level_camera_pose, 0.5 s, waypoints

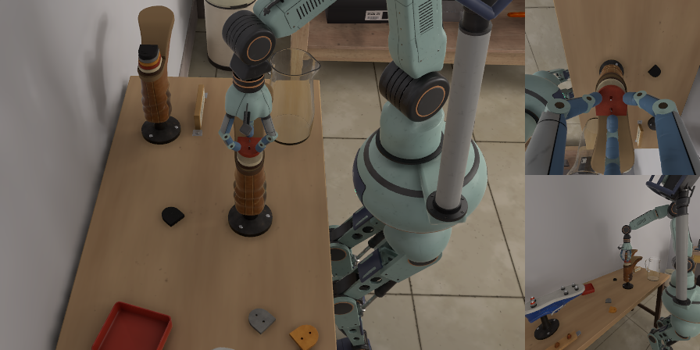R -19 864 881, -1 100 0, -84 -1 54, 36, tips 0 -26 146, 22 13 146, -23 13 146. Base. Camera 1144, 1 74 67, 100 -1 0
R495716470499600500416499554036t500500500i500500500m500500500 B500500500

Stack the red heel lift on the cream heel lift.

R495719470499600500416499554022t500506498i493496497m507496497
